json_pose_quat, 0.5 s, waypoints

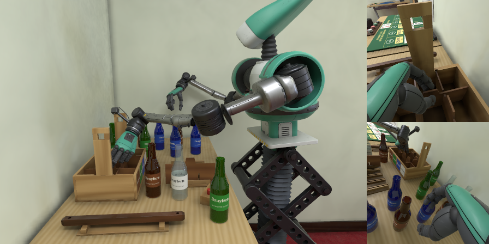R 410 -411 1015, -8 32 -95, 81 57 12, 42, tips 15 18 124, 24 75 125, 6 75 125, -10 41 66, -22 39 60. L 664 124 894, 52 7 -85, 8 -100 -3, 13, tips 15 -32 124, 23 -59 125, 6 -60 125, -10 -42 57, -22 -41 52. Base. Camera 419 985 1238, -4 -98 -21, -100 4 -1
{"right": {"position": [0.410, -0.411, 1.015], "rotation": [0.110, -0.447, -0.879, -0.124], "gripper": 0.042, "thumb": [0.015, 0.018, 0.124], "index": [0.024, 0.075, 0.125], "middle": [0.006, 0.075, 0.125], "ring": [-0.010, 0.041, 0.066], "little": [-0.022, 0.039, 0.060]}, "left": {"position": [0.664, 0.124, 0.894], "rotation": [0.025, -0.961, -0.036, -0.272], "gripper": 0.013, "thumb": [0.015, -0.032, 0.124], "index": [0.023, -0.059, 0.125], "middle": [0.006, -0.060, 0.125], "ring": [-0.010, -0.042, 0.057], "little": [-0.022, -0.041, 0.052]}, "base": [0.000, 0.000, 0.000]}

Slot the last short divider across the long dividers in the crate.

{"right": {"little": [-0.020, 0.039, 0.060]}, "left": {"position": [0.664, 0.088, 0.946], "rotation": [-0.040, -0.948, 0.246, -0.197], "gripper": 0.018, "thumb": [0.015, -0.030, 0.124], "index": [0.024, -0.062, 0.125], "middle": [0.006, -0.062, 0.126], "ring": [-0.010, -0.041, 0.065], "little": [-0.021, -0.039, 0.060]}}
